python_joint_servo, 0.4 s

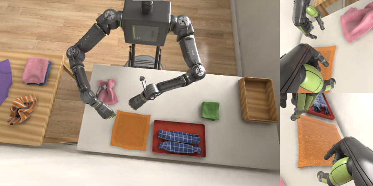R joints 74 42 -73 75 98 -56 -28, 596 -175 93, 1 10 -100, 59 80 9, 19, tips 15 23 124, 15 70 126, 6 44 74, -10 41 65, -22 39 59. L joints 78 24 -79 90 76 -59 5, 519 -20 103, 0 0 -100, -50 86 0, 18, tips 15 -24 125, 15 -70 126, 6 -43 74, -10 -40 66, -21 -39 59. Torso joints 370. Base. Camera 751 34 1125, -29 -3 -96, -10 99 0
right.servo_j([1.299, 0.738, -1.273, 1.309, 1.715, -0.979, -0.496])
right.gripper.move(0.019)
right.move_thumb(0.015, 0.023, 0.124)
right.move_index(0.015, 0.070, 0.126)
right.move_middle(0.006, 0.044, 0.074)
right.move_ring(-0.010, 0.041, 0.065)
right.move_little(-0.022, 0.039, 0.059)
left.servo_j([1.362, 0.424, -1.371, 1.575, 1.320, -1.037, 0.088])
left.gripper.move(0.018)
left.move_thumb(0.015, -0.024, 0.125)
left.move_index(0.015, -0.070, 0.126)
left.move_middle(0.006, -0.043, 0.074)
left.move_ring(-0.010, -0.040, 0.066)
left.move_little(-0.021, -0.039, 0.059)
torso.move(0.370)
base.move(0.000, 0.000, 0.000)

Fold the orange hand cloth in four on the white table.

right.servo_j([1.337, 0.699, -1.347, 1.309, 1.505, -0.899, -0.078])
right.move_thumb(0.015, 0.023, 0.125)
right.move_index(0.015, 0.071, 0.126)
left.servo_j([1.349, 0.463, -1.363, 1.491, 1.209, -1.011, 0.301])
left.move_thumb(0.015, -0.023, 0.125)
left.move_index(0.015, -0.071, 0.126)
left.move_middle(0.006, -0.043, 0.075)
left.move_little(-0.021, -0.039, 0.058)
